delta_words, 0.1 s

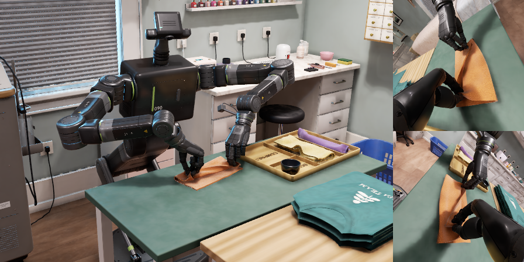R -13 703 1520, 0 100 0, 92 0 40, 0, tips 16 38 125, 25 52 126, 7 52 124, -10 42 57, -22 41 52. L 140 708 1624, 0 100 0, 44 0 90, 0, tips 12 -41 124, 20 -54 125, 5 -55 125, -10 -43 57, -22 -42 52. Base. Camera 738, 0 34 94, 100 -1 0

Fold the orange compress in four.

R right 1 near 6 tipaway 0 open 47t499474499i500525500m500527501r500499505l500499504 L right 3 away 2 tipaway 0 open 45t503528500i504477500m501478500r500502508l501503507 B500500500
